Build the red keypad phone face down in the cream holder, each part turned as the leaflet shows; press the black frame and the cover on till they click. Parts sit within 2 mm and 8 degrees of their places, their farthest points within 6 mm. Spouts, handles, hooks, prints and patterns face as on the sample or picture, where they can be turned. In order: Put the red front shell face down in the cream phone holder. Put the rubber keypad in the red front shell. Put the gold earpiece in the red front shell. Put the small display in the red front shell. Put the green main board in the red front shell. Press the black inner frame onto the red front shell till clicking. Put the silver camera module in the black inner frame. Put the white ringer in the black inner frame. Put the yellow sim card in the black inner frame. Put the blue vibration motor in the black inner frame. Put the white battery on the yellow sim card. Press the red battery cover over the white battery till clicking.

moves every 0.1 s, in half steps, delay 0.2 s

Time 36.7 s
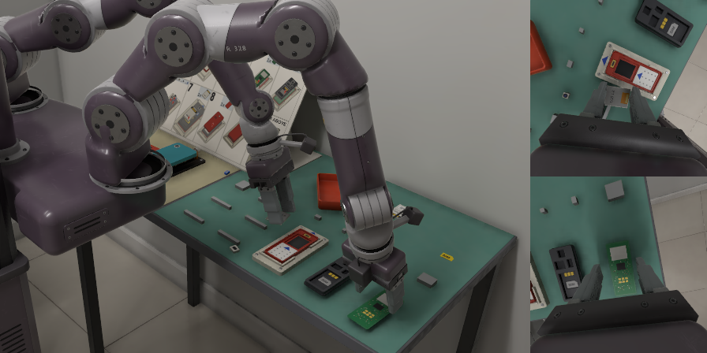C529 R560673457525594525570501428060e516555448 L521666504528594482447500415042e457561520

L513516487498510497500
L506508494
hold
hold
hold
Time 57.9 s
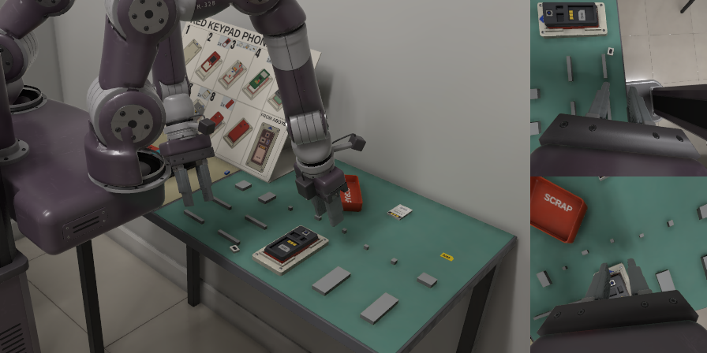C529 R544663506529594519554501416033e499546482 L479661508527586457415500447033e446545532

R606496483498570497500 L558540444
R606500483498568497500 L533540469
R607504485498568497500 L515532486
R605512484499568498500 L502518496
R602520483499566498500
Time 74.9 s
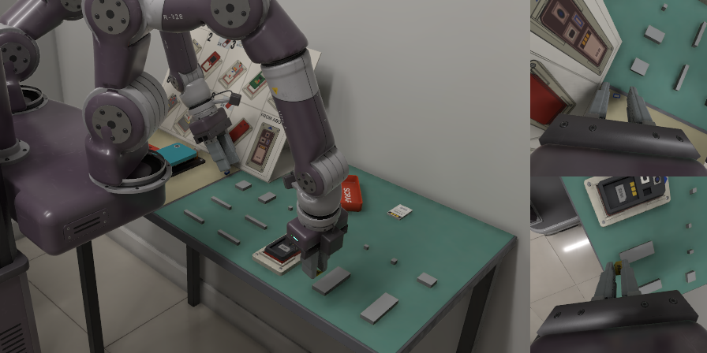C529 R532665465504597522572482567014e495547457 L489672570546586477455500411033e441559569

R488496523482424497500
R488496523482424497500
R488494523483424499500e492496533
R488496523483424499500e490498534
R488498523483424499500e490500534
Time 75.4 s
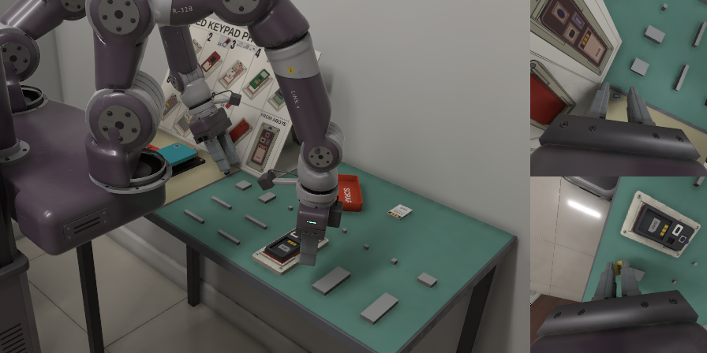C529 R529664472498600505510495599014e495545466 L489672570546586477455500411033e441559569

R488498523482424501500e490502534 Le501500502
R488498523482424501500
R490498522482424501500
R487500522482424501500
R487500522481424504500
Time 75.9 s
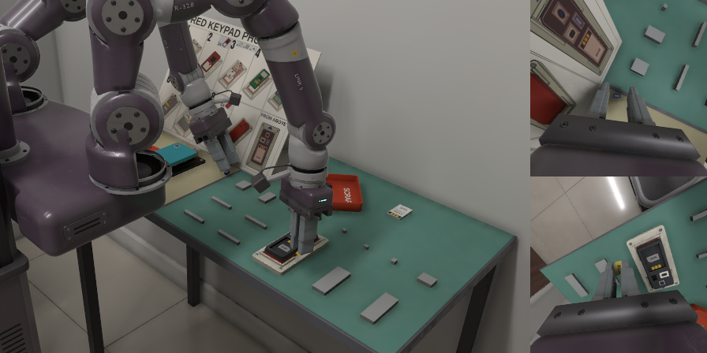C529 R526663478501599488442511581014e492545475 L489672570546586477455500411033e441559569

R489500521481426504500
R490502522481426504500
R488504523481426504500
R488504523480426505500
R489504521480426505500
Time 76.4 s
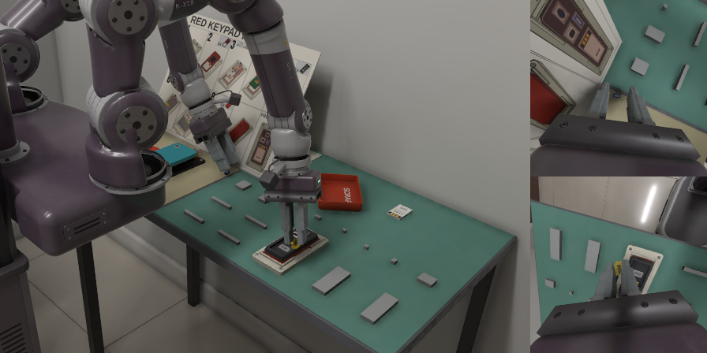C529 R524664484512596474404518521014e489546483 L489672570546586477455500411033e441559569

R489506521480426505500
R490508522480428505500
R489510521481436507500
R491512517484446508500
R493514511487462505500
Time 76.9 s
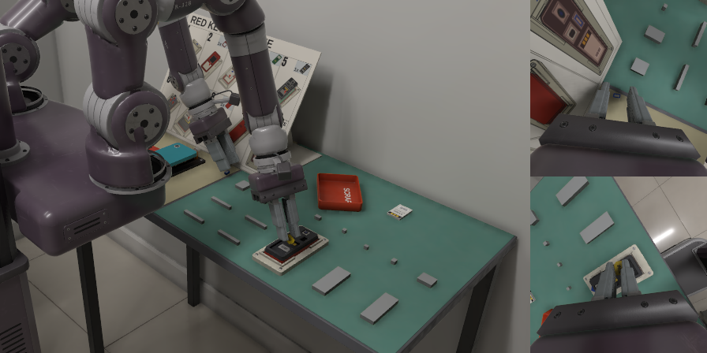C529 R521666490528591470413510452014e484549489 L489672570546586477455500411033e441559569

R495512508492476502500
R497508502497488502500
hold
hold
hold
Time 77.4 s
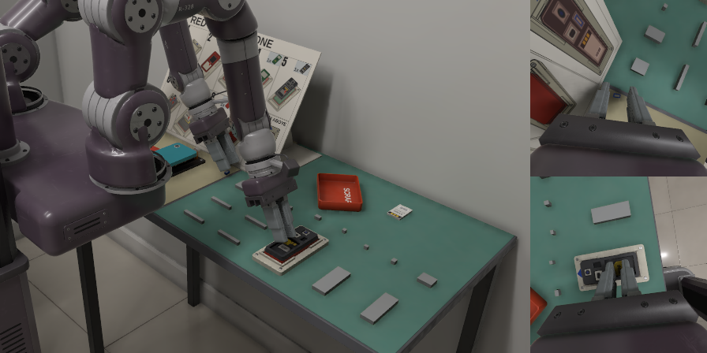C529 R520669493534589470433500426014e483552493 L489672570546586477455500411033e441559569

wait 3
R499504498499504498500 L501504497499500498489
R498510497499506498500 L502512496497500499500
R496510498 L502514499
R496508498 L500510500
R497506499 L497508499
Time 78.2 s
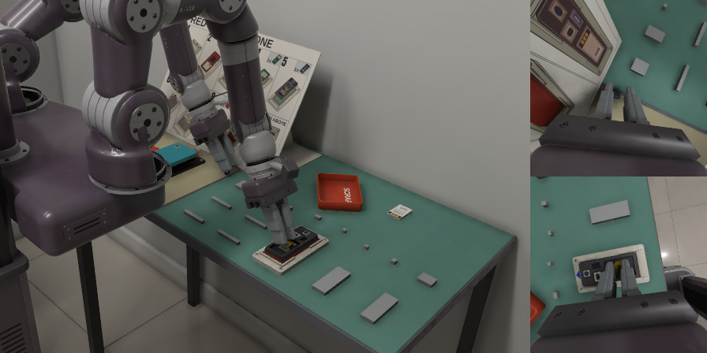C529 R520671493533589469431500428014e484554494 L490673570546585476455499411022e442560569

R499504498502500499504 L497506499500500500490
hold
L497500499500500500497
R498492501 L497492499
R501482502 L497484499
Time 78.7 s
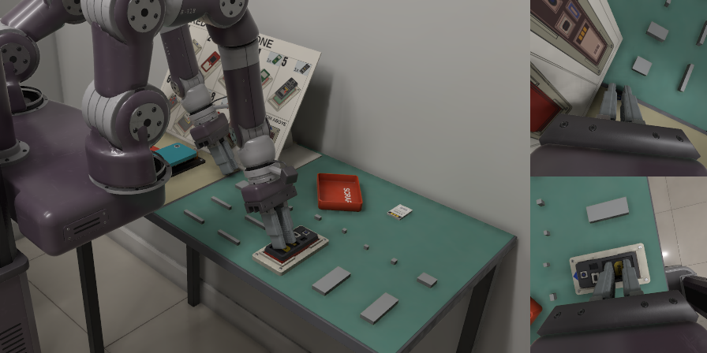C529 R520672493534589469431501428018e484555494 L490675570546585476455499411013e443562570

R509472507503494498500 L499484498502500499496
R523464514508484498531 L501488497502500499508
R547464532512472497500 L504476488
R570470547516460500500 L514460473500502500500
R582476556516450500500 L532454444500506500500
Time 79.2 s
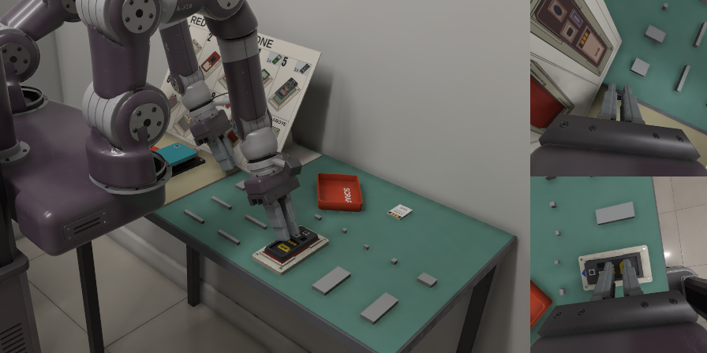C529 R522667494536589473435504424027e483551491 L490673570546585476455500411013e442560569

R589482559514446501500 L545456415500510500500
R593488561512442500500 L554464395500512500500
R593492561511440498500 L560472387500512500500
R590494560508440498500 L561482384498512501500
R591498562504438495500 L563486383499512498500
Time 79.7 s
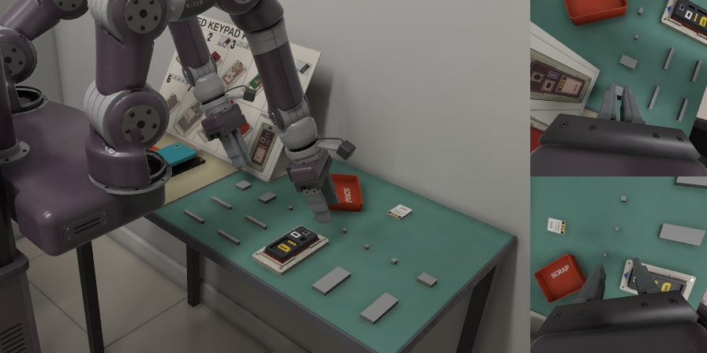C529 R544662509540592502474514404049e492548488 L499663553544586474450500414013e445552555

R588502561500436493500 L564492385499512498500
R587506560497434490500 L561498384499512498500
R587512560494434490500 L561502384499512498500
R583520557490436487500 L560508387499512498500
R574526549489444486500 L555516397499512498500
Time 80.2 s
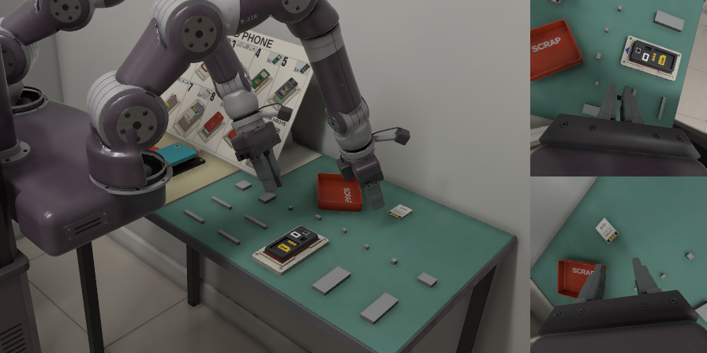C529 R565663524536590524525515404049e513552492 L515660525541586470441500419013e453554535

R562530542489454486500 L545522412499510498500
R541530529492470491500 L530524440499506498500
R519528516494484494500 L516522469
R505516509 L507514489
hold
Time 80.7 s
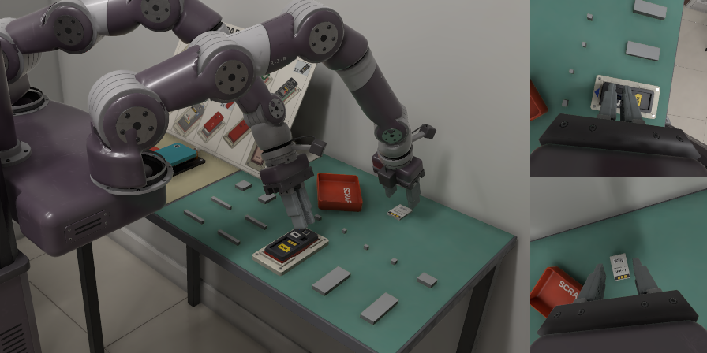C529 R585671538530590532570502429049e523569496 L530665497538586466433500426013e459566521

R498498501502500499500 L496500500
L496500500
hold
hold
hold
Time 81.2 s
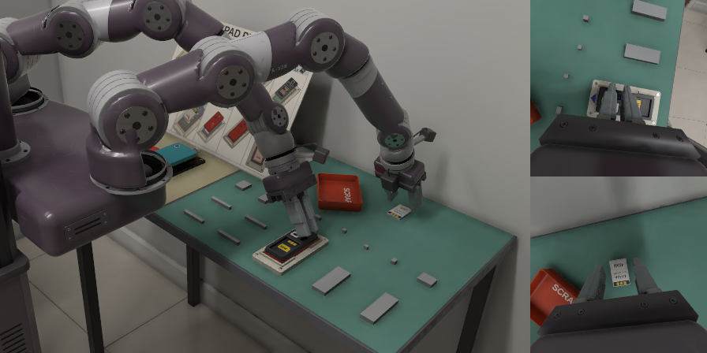C529 R586673539530590532573500431049e524572497 L531667495538586466433500426013e460569520

hold
hold
L497498502
hold
L496498500
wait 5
R496506500500498500492 L497504499499502498500
R495514503 L499508498499504498500
R495516503 L499508498
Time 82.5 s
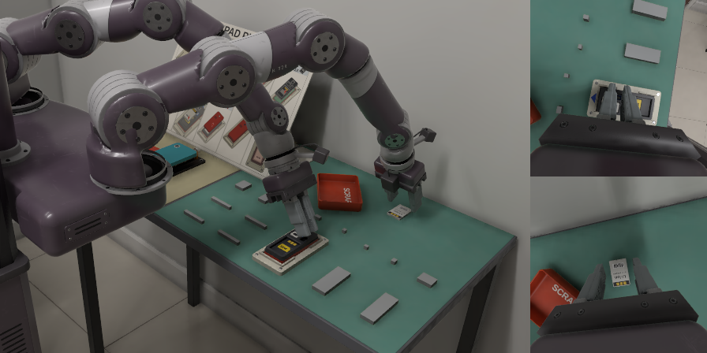C529 R586673539530590532573500431049e524572497 L531667495538586466433500426013e460569520

R496510500 L497504499
R497504499 L496502500
R497502499 L496502500
hold
hold
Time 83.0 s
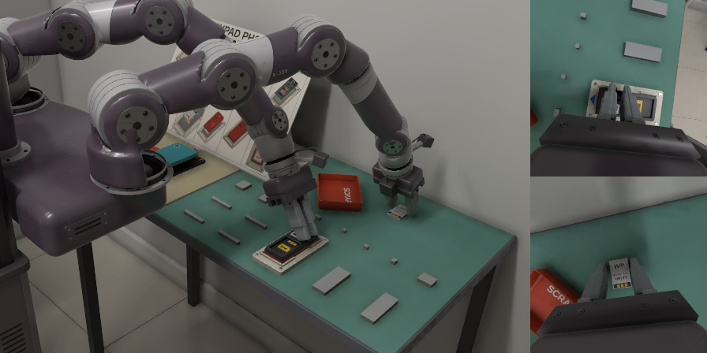C529 R586677539530590532573500432041e524575497 L531669495538585465432500427013e460571521

R497496499500500500490 L497498499500500500510
L497498499500500500505
hold
hold
hold
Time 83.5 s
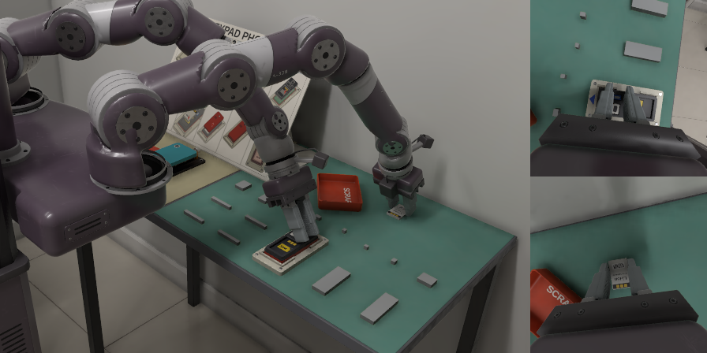C529 R586677539530590532573500432033e524575497 L531670495538586465432500427018e460571521

R497490499 L497490499
R497480499 L497482499
R497474499 L497474499
R497474499 L496470500500500500540
R497482499 L496472500500500500540
R497488499 L498478501500500500539
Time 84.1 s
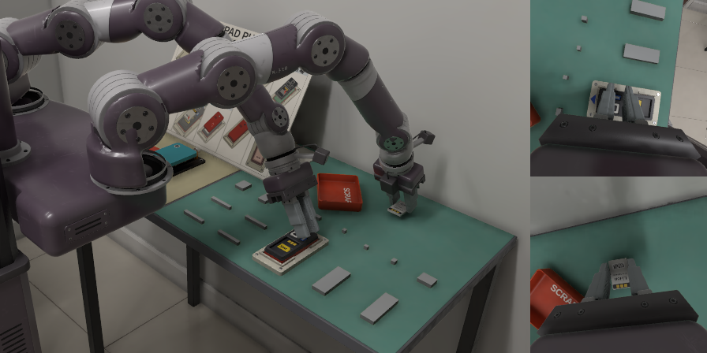C529 R586674539530590533573500432033e524573497 L531667495538585465432500427018e460569521

L498488501
L497494499
hold
hold
hold
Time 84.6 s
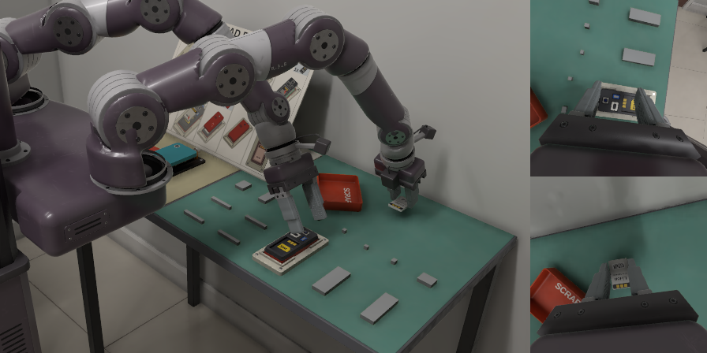C529 R586672539530590532573500432033e523571497 L531662495538586465432500427060e459566521

R492484498501506502500 L489488509502500499505
R486472492504514502500 L479480520
R472466484509528507500 L460478538
R461468477514542512500 L441480557
R449470470516556516500 L425482573501498502500
R443476464516566516500 L416488585502498503500
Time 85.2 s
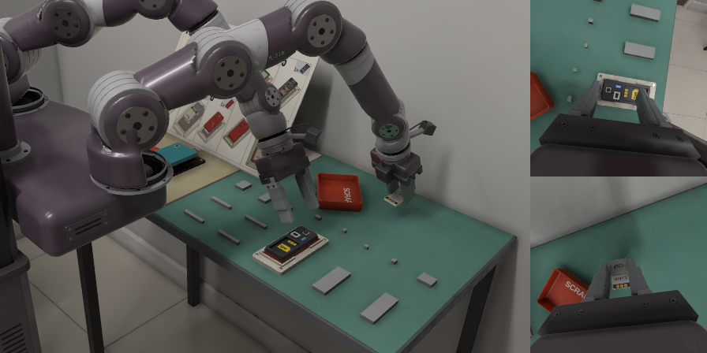C529 R583667537531590532565505424033e521565496 L527659499538586465432501427065e457560523

R440480462514570515500 L410492591
R436486459509572515500 L407494590502500503500
R435490457507572515500 L407496590
R435492457505570513500e485480502 L407500590502498503500e470472562
R435494457503570512500e474472511 L407502590
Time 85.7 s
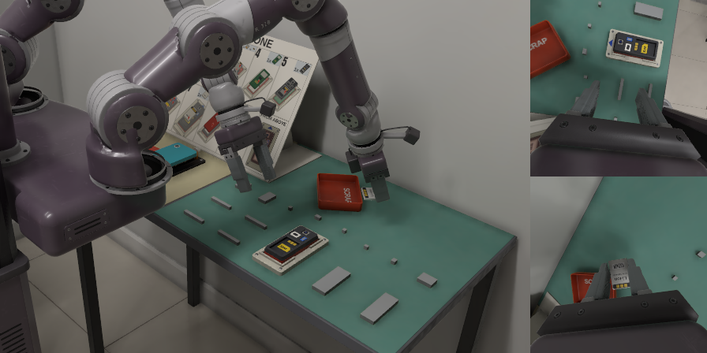C529 R568661527536590523504523403033e514551494 L504656524538586467433501426065e448548536

R432496457499572510500e473476514 L409502589502500503500
R431500455496572509500e475482517 L409504589502500503500
R434500456495572508500e477486516 L409504589502498503500
R435500457495572508500e481492516 L409506589502498503500
R436502459495572508500e484496516 L409510589
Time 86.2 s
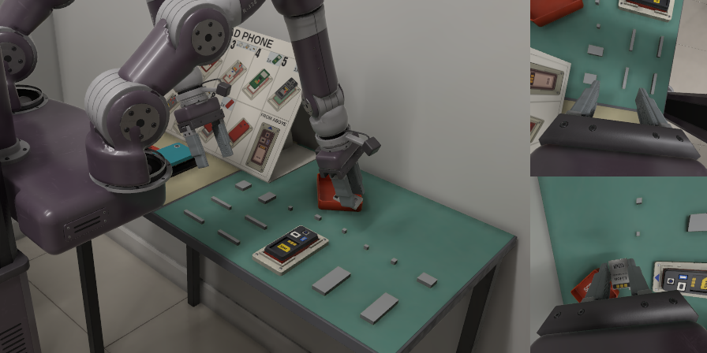C529 R552660516535594500442522422033e507543497 L480656548537587468434501425065e438542554

R438504458493572509500e490500515 L410510591502500503500
R439504460492572510500e497504514 L410512591
R442504462491570508500 L411516588502498503500
R445506463492570510500 L411520588503498505500
R446508465492572510500 L411524588
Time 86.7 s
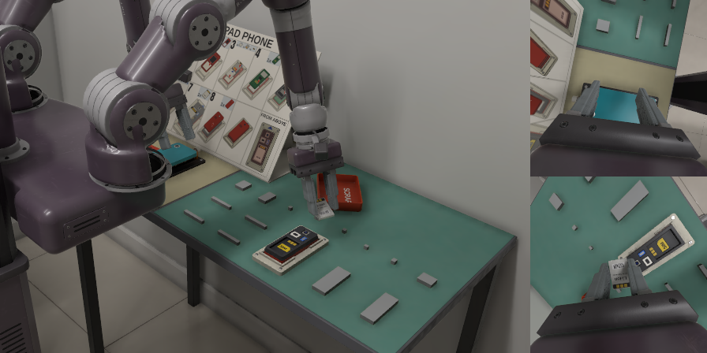C529 R537660505520595476404514474033e503541500 L457659572536588469435500424065e424542573

R449510465491572512500 L414528586
R453514468492570514500 L426532575504498502500
R456516470492568514500 L439538562
R463518473492562514500 L460536538
R471518478494552513500 L479530520
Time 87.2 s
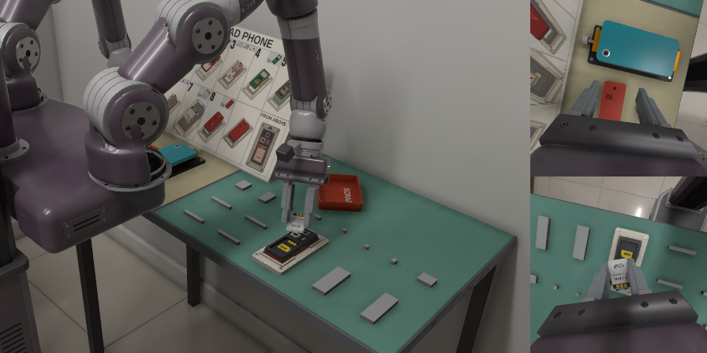C529 R524663496494593465405506531033e506544500 L437665592535589471436500423065e408549589

R479520485495536510500 L491518508
R488518491497522507500 L497506502501500502500
R492510495
R498504497 L499498498
R499500498500500500500
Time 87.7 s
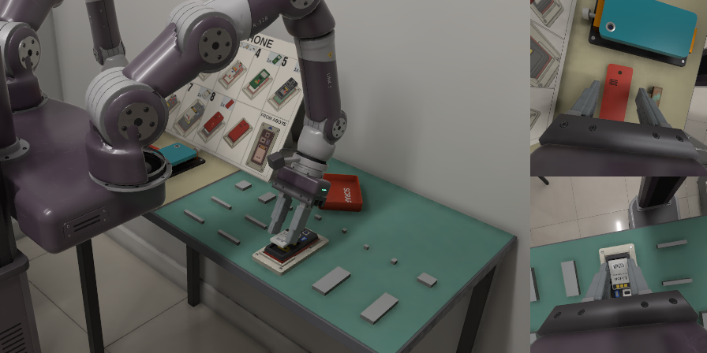C529 R517668492470590467425500567033e513551497 L431672598534590472436500423065e405555594

hold
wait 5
R501500497 L501498497
hold
hold
hold
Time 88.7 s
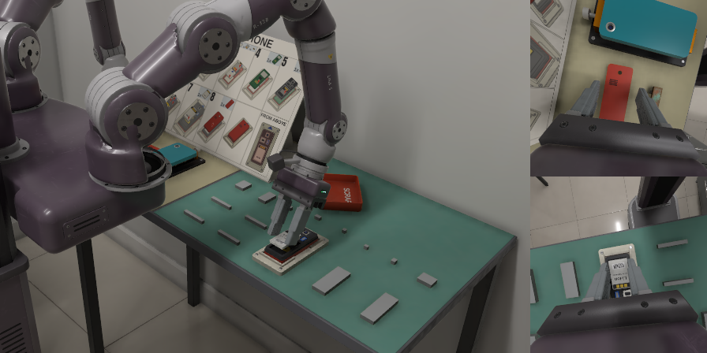C529 R517669491470589467426500567033e514552497 L432672598534590472436500423065e405555594

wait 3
R498504497 L500508500500502500492
R498510497499500498500 L502516499499502498500
R498510497 L502518499
R499506498 L500516500
R499504498 L499510498
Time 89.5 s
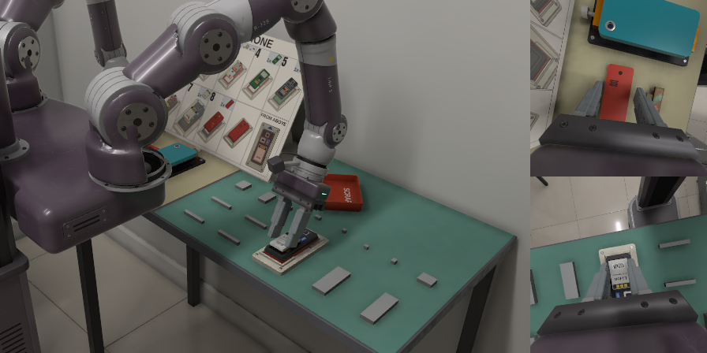C529 R517670491470589467426500567033e514553497 L432673598534590471435500424057e405556595

L499504498
hold
R499500498
R499500498502500499505 L499500498500500500487
hold
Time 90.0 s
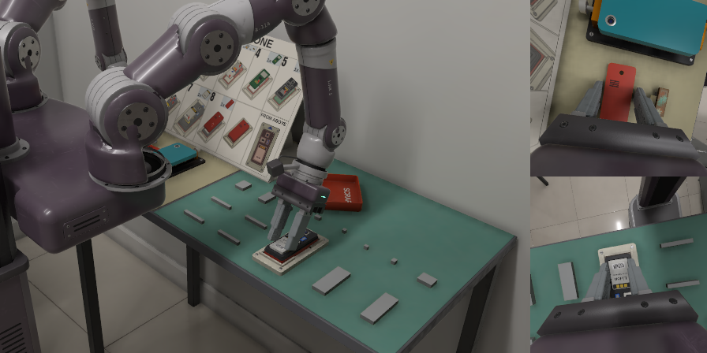C529 R517671491470589466426501567033e515554497 L432676598534589471435500424057e406559596

L499498498
hold
R499496498 L499496498
R496488498 L499490498500500500493
R496480498 L499482498500500500504
R496482498 L497478499
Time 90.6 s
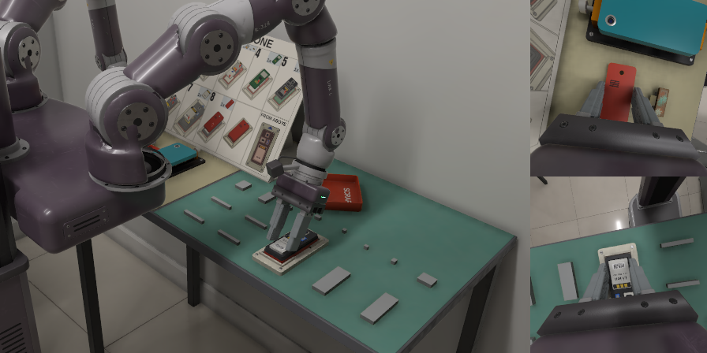C529 R517671491471590467426500567038e515553497 L432676598534589471435500424048e406559596

R499490498500500500472 L497476499
R499498498 L499482498
R500504500 L502488499
R500508500
R499510498 L499498498
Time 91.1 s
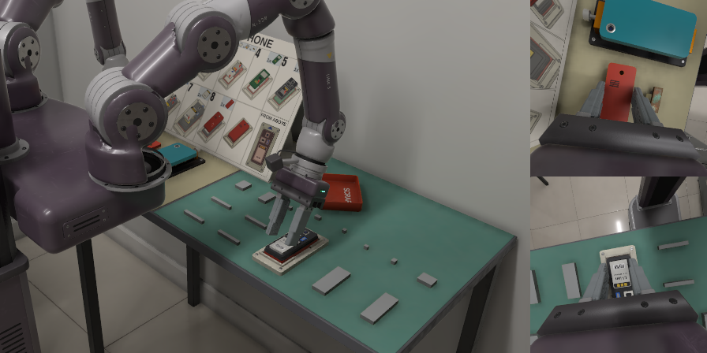C529 R517668491471590467426500567038e513551496 L432671598534590471435500424048e405555594

R499512498
R499514498
R499516498
R499518498
R499518498
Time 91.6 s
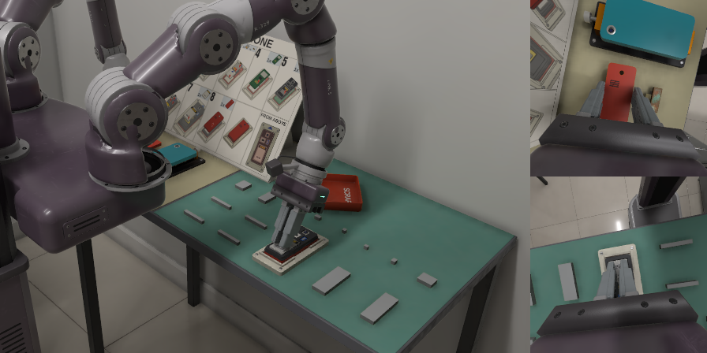C529 R517671491470590467426500567010e515553497 L432671598534589471435500424048e405554594

R499516498
R499508498
R499500498
R499492498
R499484498500500500540
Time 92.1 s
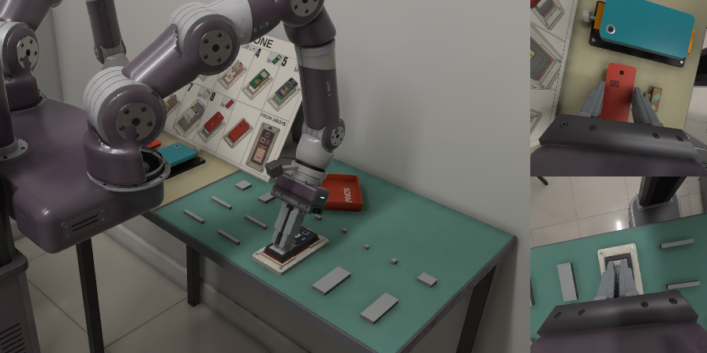C529 R517672491470590467426501567010e515554497 L432671598534589471435500424048e405555594

R498474497500500500540
R498470497500500500540
R497474499500500500511
R497480499
R499488498
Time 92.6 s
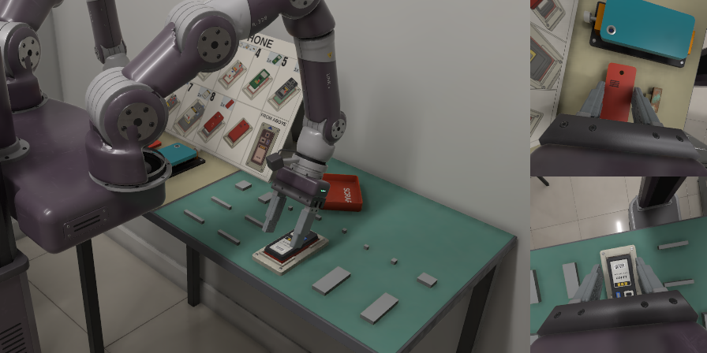C529 R517667490470590467426501567059e513550496 L432671598534589471435500424048e405554594

R499494498
R499496498
hold
hold
hold
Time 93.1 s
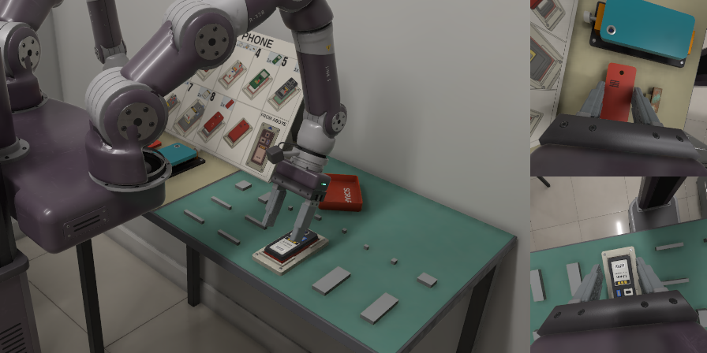C529 R517664491470590467426500567060e511548496 L432671598534589471435500424048e405554594

R499484494500502500500 L501486495502506499500
R498466485500506500500 L507472489503514498500
R497452460502516499500 L519464477508530498500
R497446432500530500500 L531466465513546495500
R495452403500542500500 L539470453514560492500
R494464385500548500500 L545474450514570492500
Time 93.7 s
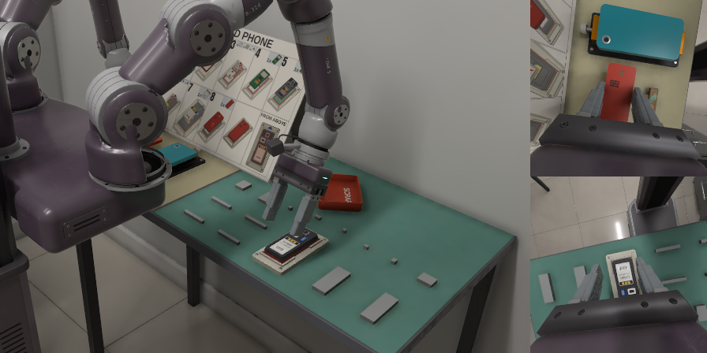C529 R517660488469590468428501570060e510542491 L433667597533590470430502429048e407550590

R494476378498552501500 L545478447512574493500
R494488378498554501500 L545482450511574491500
R495502386498550501500 L545488450511574491500
R494512401498542501500 L545488450511574491500
R496518430498528501500 L545490450508574490500
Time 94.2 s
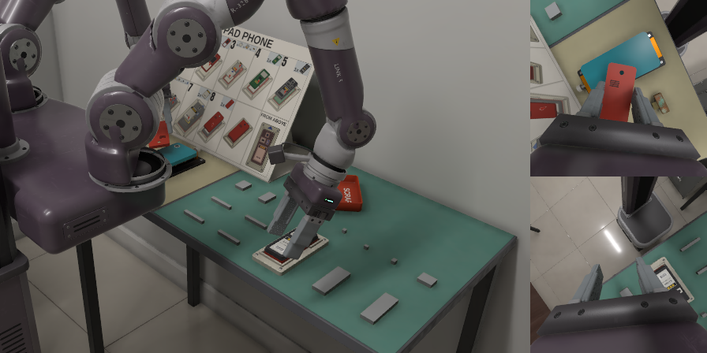C529 R517650458458590486467499595060e509535464 L446660583517592466402514489048e419544580

R497522460497516499500 L543492451508574490500
R497514483 L543494451508574490500
R497504495 L543492451508574490500
R497498499500500500500 L542494449508576490500
L543494451508576490500
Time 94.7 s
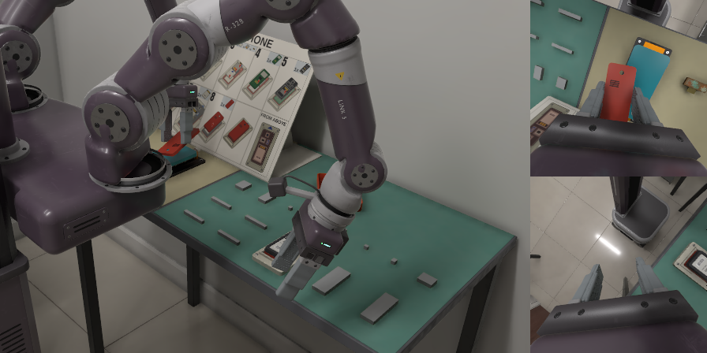C529 R517654441456590496491500600060e511540450 L458658570501595469420519556048e432543567

L545496450508574490500
L545496450508574490500
L544496448508576490500
L545498447507576491500
L548500443508576493500
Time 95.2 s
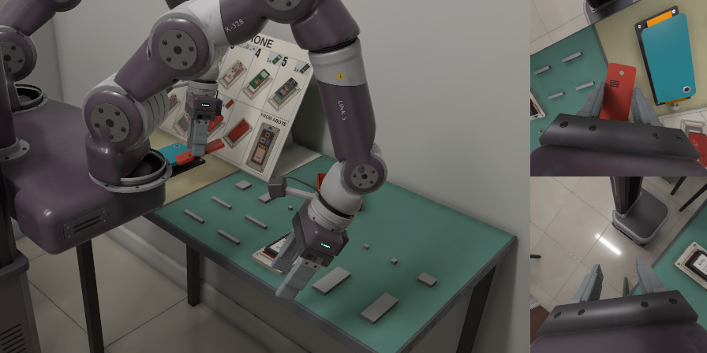C529 R517654441456590496491500600060e511540450 L471657556490598480478517596048e441544553

L548500443509576492500
L549498442509574492500
L549500442509574492500
L549502442510576494500
L549502442510574494500
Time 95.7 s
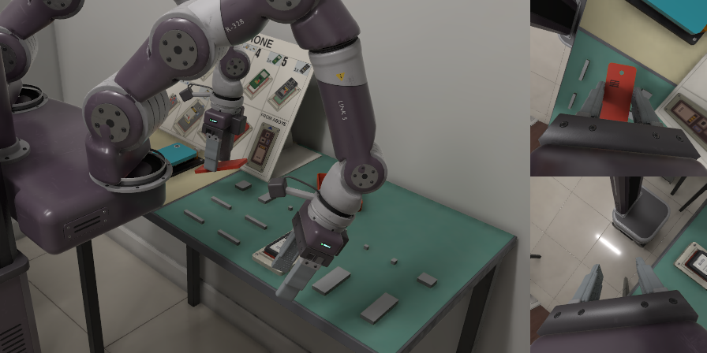C529 R517654441456590496491500600060e511540450 L484657541488599497547508588048e448547537

L551502441512574493500
L551504441512574493500
L552506439513574495500
L554506438516574495500
L554508438517572494500
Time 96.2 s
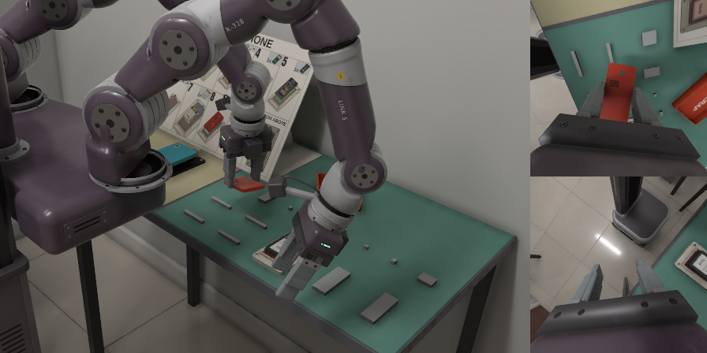C529 R517654441456590496491500600060e511540450 L498658525496599514593498536048e452552522

L555510437517570494500
L557514436519570493500
L555516437520568495500
L551520441520562495500
L545522450519552496500
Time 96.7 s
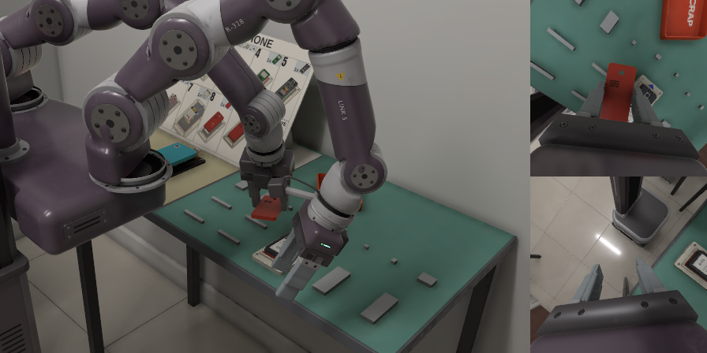C529 R517654441456590496491500600060e511540450 L512660510512596526597495476048e455562507

L531524465514536496500
L516522481507520496500
L506512494502508496500
L500504500
hold
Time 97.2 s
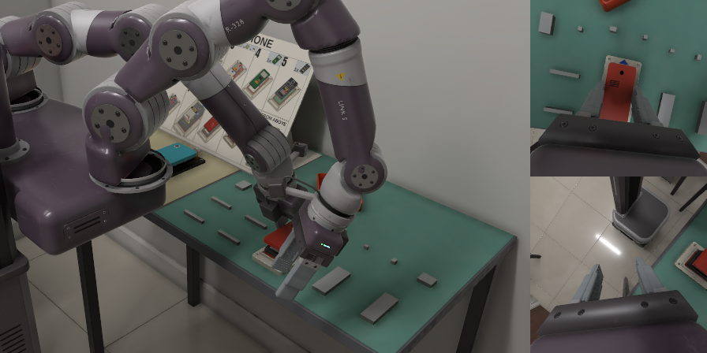C529 R517654441456590496491500600060e511540450 L524667497528590532575500433048e456575499

hold
hold
hold
L498498501
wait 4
L497498502
R497498502
L497498502
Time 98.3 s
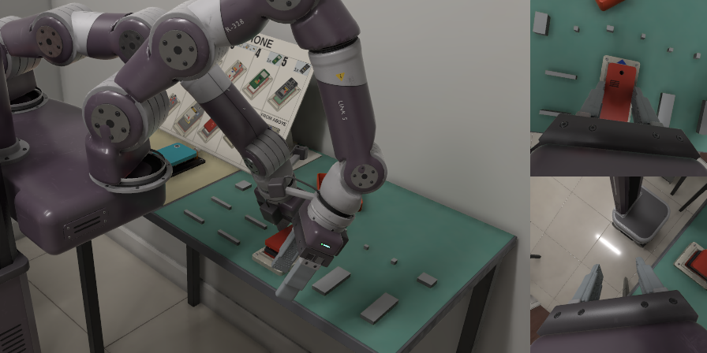C529 R517654441456590496491500600060e511540450 L525668496530590532574500433048e456575499

hold
hold
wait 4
L497502499
L498506501502502499500
L498510501
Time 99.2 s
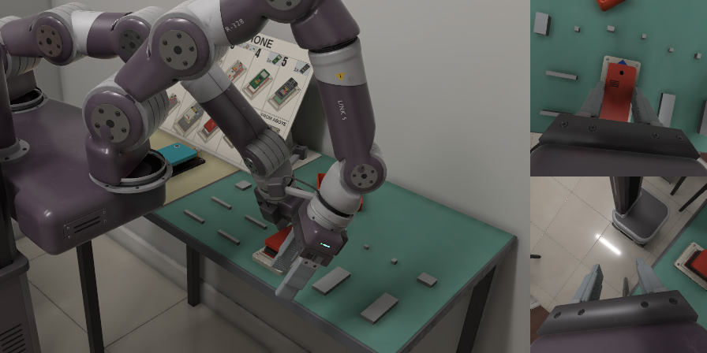C529 R516654441456590496491500600060e511540450 L525668497530590532574500433048e456575499

L497510499
L497508499
L498506501
L497508502
L496512500
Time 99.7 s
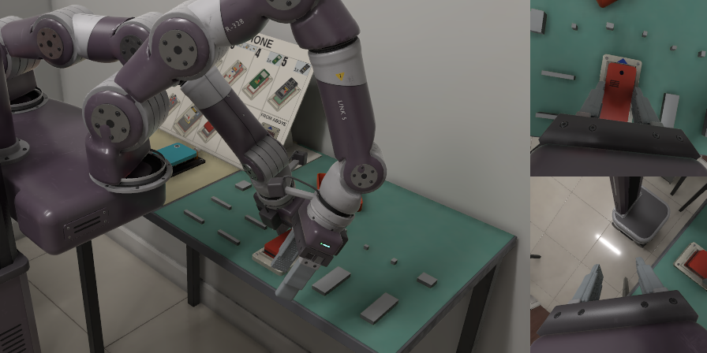C529 R516654441456590496491500600060e511540450 L525670497530590533574500432048e456577498

L496518500
L496524500
L497524502
L497526502
hold
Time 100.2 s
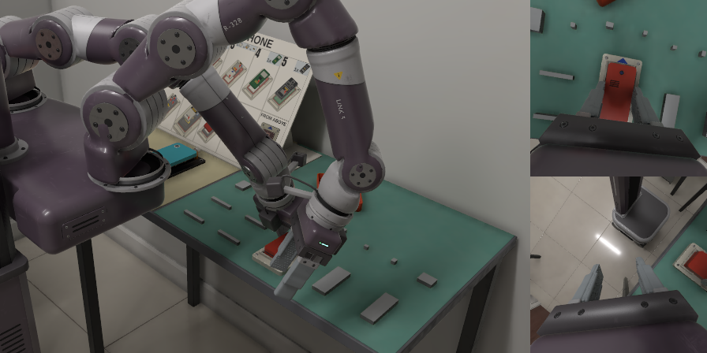C529 R516654441456590496491500600060e511540450 L525671497531589533574500432048e457578498

hold
L497518502
L497510502
L497504502
L497500502498500501510
L497500502498500501505
hold
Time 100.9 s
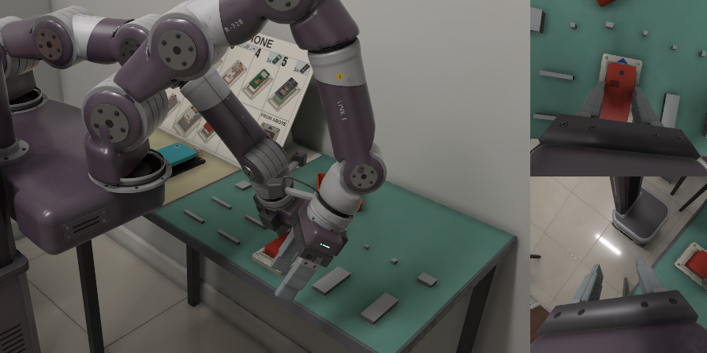C529 R516654441456590496491500600060e511540450 L525671497531589533574500432048e456578498

hold
L496494500
L497486499
L497476499
L496460498
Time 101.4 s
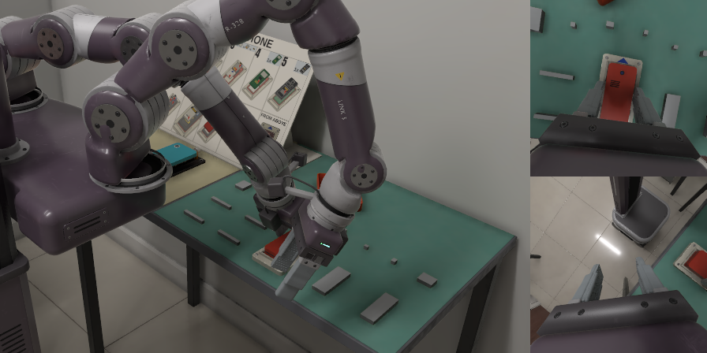C529 R516654441456590496491500600060e511539450 L525671497530590532574500432053e456577499

L492448495500500500517
L491430493
L490420492
L491432493
L492454495
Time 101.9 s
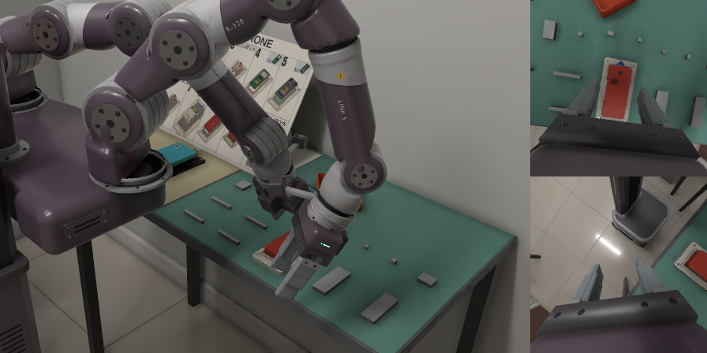C529 R516654441456590496491500600060e511540450 L524660496530590532573499432070e454568499

L496476498
L498490501
hold
hold
hold
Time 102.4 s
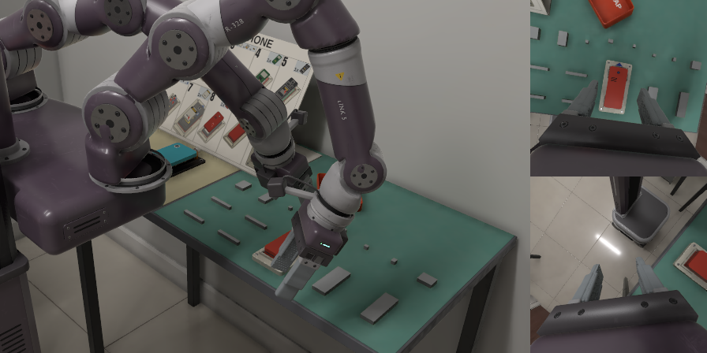C529 R516654441456590496491500600060e511540450 L523649495530590532573500432070e451561499

hold
hold
hold
hold
hold
